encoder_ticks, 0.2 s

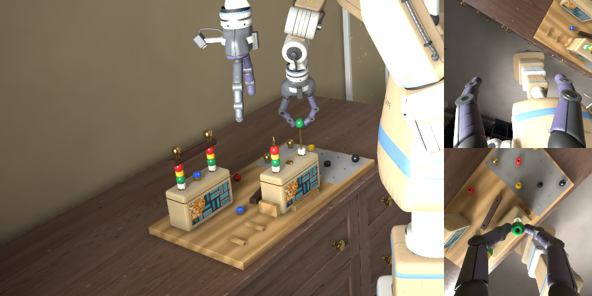R joints 132 32 -129 129 -73 14 -16, 325 -327 235, 5 -25 -97, -98 -20 0, 18, tips 0 -18 146, 0 17 146. L joints 162 -1 -144 83 -50 76 -105, 375 165 474, 0 0 -100, 0 -100 0, 126, tips 0 75 146, 0 -74 147. Torso joints 549. Base. Camera 158 1274 858, 22 -89 -39, -97 -19 -12
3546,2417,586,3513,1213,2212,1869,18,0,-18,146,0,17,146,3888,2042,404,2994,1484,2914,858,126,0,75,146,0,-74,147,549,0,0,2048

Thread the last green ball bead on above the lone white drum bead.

3484,2408,563,3509,1239,2140,1884,3,0,-11,143,0,7,143,3888,2042,404,2994,1484,2914,858,126,0,75,146,0,-74,147,549,0,0,2048
